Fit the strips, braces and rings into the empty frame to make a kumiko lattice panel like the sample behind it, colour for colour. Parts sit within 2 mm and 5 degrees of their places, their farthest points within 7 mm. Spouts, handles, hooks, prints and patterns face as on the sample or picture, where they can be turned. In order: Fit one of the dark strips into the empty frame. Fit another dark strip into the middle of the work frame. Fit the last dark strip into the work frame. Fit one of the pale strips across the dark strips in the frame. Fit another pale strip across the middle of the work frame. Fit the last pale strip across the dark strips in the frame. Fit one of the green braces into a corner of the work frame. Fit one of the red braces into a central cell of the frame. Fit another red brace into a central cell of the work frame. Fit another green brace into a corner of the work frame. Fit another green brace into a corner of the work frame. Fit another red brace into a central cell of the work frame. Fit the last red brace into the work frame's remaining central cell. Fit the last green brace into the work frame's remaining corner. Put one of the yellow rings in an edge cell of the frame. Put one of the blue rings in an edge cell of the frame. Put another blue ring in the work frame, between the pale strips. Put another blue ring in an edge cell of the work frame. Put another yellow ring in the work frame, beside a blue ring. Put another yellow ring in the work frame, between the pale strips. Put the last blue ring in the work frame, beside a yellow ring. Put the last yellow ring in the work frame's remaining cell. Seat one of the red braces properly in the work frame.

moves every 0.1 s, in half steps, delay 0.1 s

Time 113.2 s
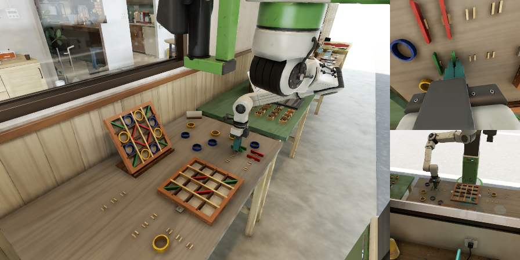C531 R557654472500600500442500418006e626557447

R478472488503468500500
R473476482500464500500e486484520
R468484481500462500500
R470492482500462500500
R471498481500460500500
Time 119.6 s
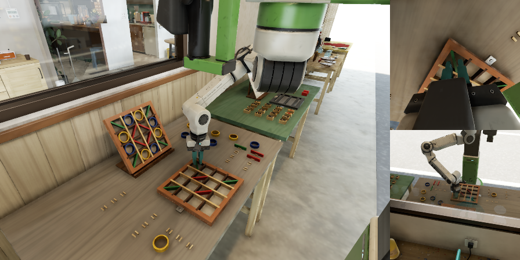C531 R508652441500600500600500510016e564547482

R537480510500536500500
R541486512500540500500
R540492510500540500500
R541498509500538500500
R541500509500538500500
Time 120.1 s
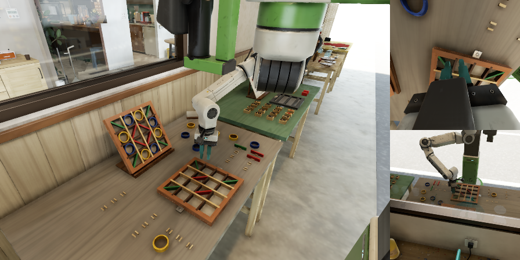C531 R518648444499600500597501476020e579546480

R540500510500538500500
R540500510499538499500e562506479
R541500512499538499500
R541498512500540500500
R541498512501540499500
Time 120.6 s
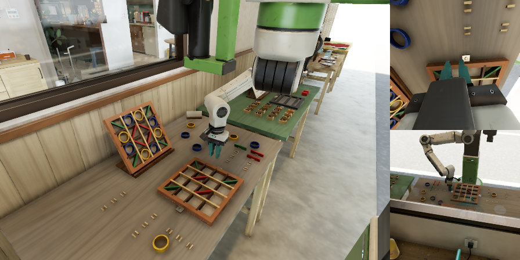C531 R529648447500600500582500443020e595547474

R541500509501538499500
R541500509500538500500
R540500510500538500500
R541500512500538500500
R541500512500538500500
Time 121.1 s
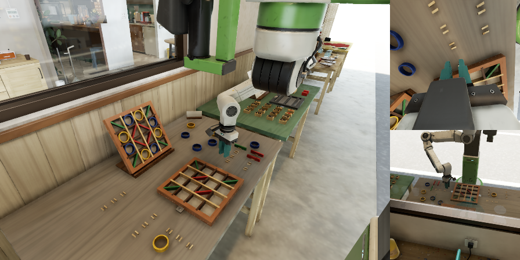C531 R539648449500600500557500418020e609546466

R543500510500540500500e551504458
R540500510500540500500
R540500510500538500500
R540500510500538500500
R541500512500538500500
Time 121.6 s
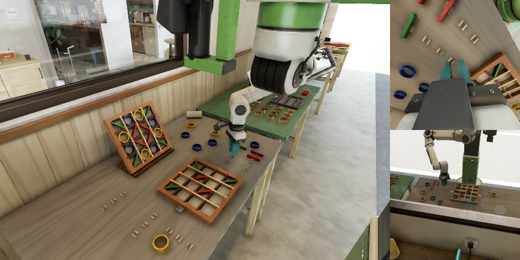C531 R550648452500600500524500403020e622546455

R541498512500538500500
R540498510500538500500
R540500510500538500500
R540500510500540500500
R540500510500540500500e531502455
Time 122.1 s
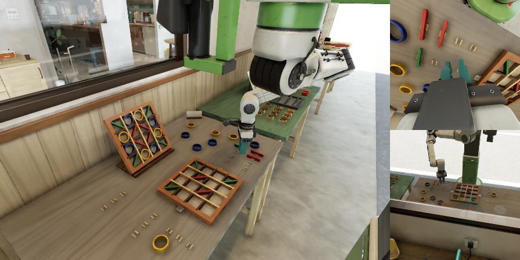C531 R561648455500600500489500401020e631545444

R540502510500538500500e531506453
R540504510500538500500
R540508510501538499500
R538512509500538500500
R530518506500532500500
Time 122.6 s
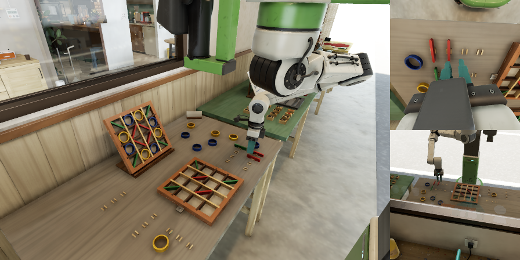C531 R571649458500600500457500410020e637546434

R520520505500524500500
R509518503500514500500
R504514501
R500508500
hold
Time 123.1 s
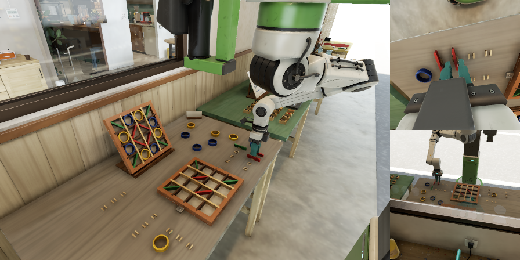C531 R576654459500600500441500419020e639550430

hold
hold
R500508500
R500516500
R499520499
R500520500
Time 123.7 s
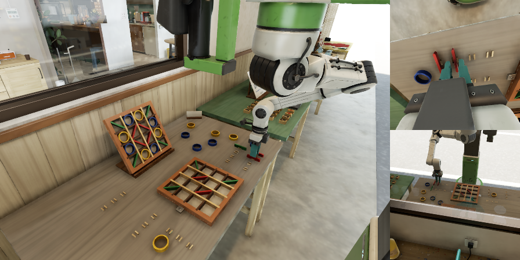C531 R576657459500600500441500419020e638552430

R500518500
R500516500
hold
R500502500
hold
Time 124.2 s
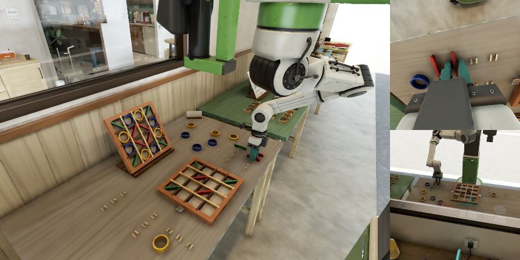C531 R576660459500600500441500419020e637555430

R500500500500500500480
hold
hold
hold
hold
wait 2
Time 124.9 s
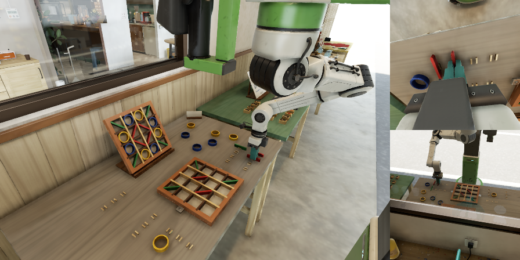C531 R576661459500600500441500419006e637555430

hold
R500474500
R499448499500498500500e510464496
R494448494500488500500e507466498
R486462486500478500500e502472507
R477470481501468499500
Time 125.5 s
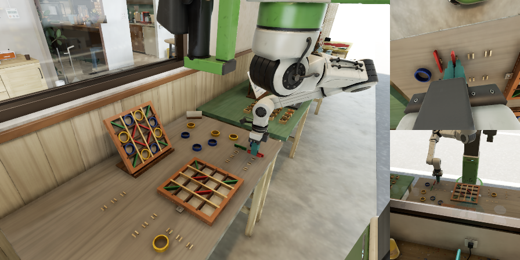C531 R575652458500600500446500416006e639548431

R471476475501464499500
R468486472500462500500
R467492471500460500500
R468498472501460501500
R468500472500462500500
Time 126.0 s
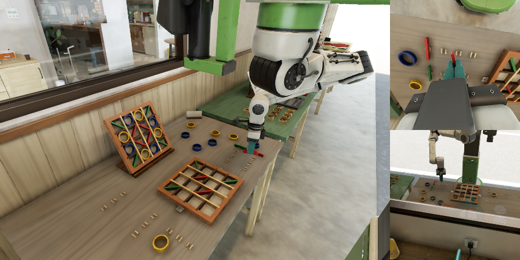C531 R567647451500600501477501403006e635544438

R468500472500462500500
R468498472501462499500
R468500472501462499500
R468500472500462500500
R468500472500460500500e471512533
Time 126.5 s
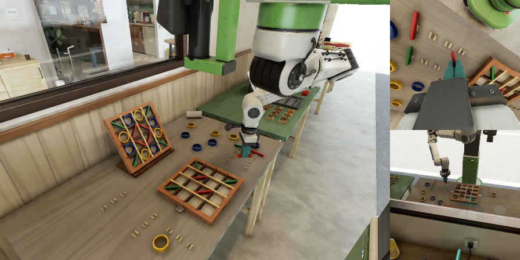C531 R558648444500600502513502401006e628545448

R468498472503460500500e468514533
R467500471501462499500
R468500472501462499500
R468500472501462499500
R468498472501462499500
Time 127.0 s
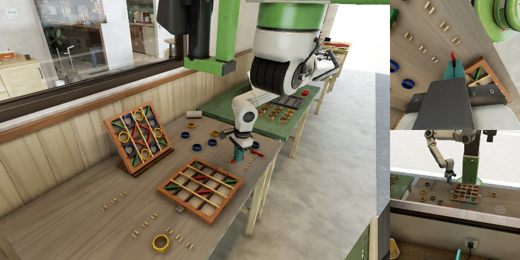C531 R550648437500600503544503410006e620548456

R468498472501462499500
R468500472501460499500
R468500472501460499500
R467500471500462500500e443520531
R468500472501462499500e441522530
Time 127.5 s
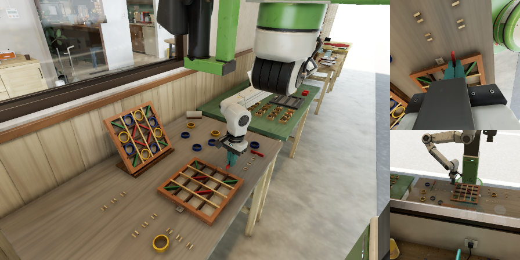C531 R541648429499600505576504435006e602554469

R468500472501462499500
R468498472501462499500
R468498472501462499500
R468500472501462499500
R468500472501460499500
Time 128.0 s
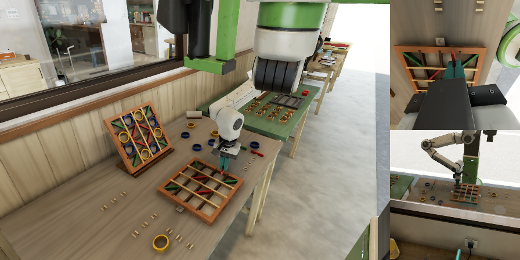C531 R532648422499600506594503465006e583559476

R468500472503460497500
R468504472501462496500e420522512
R468510472500462497500e425522506
R471514475501462499500e428518503
R477518481501468499500
